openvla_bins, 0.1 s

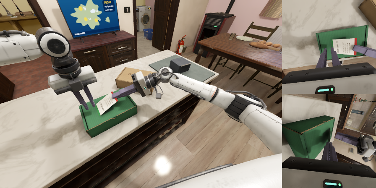R -126 11 494, -92 38 13, -32 -50 -81, 0. L -227 48 447, 0 70 71, 84 -39 38, 18. Base. Head -14 46. Camera 1344, 0 -70 -72

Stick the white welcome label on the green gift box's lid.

129 132 132 128 128 128 1 135 128 135 128 128 128 35 128 128 128 128 128
